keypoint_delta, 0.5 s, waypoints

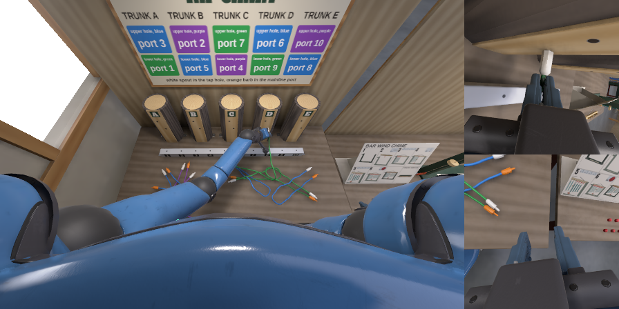R 549 643 119, 22 84 50, 91 -36 20, 36. L 207 737 522, 61 62 49, 71 -70 1, 8. Base. Head 0 62. Camera 1738, 0 88 47, 100 0 0

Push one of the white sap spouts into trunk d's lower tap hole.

R500501503500499500500499500 L500500509503496503497503503 B500500500
